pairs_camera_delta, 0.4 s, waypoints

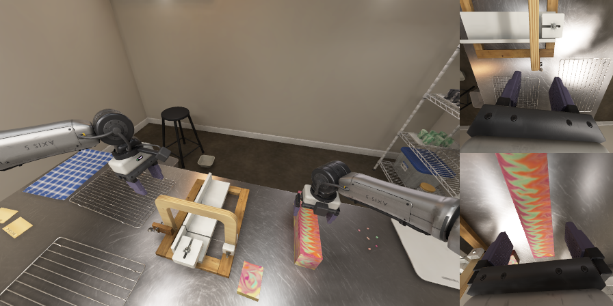R 272 199 588, 0 78 63, 96 17 -21, 94. L -226 81 495, 21 81 54, -44 57 -69, 52. Base. Camera 651, 0 -78 -63

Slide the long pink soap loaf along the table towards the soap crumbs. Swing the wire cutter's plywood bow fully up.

R: position x=+0 y=+0 z=+0 | L: position x=+3 y=+31 z=+21 rotation rx=-1.4 ry=-7.6 rz=-7.9
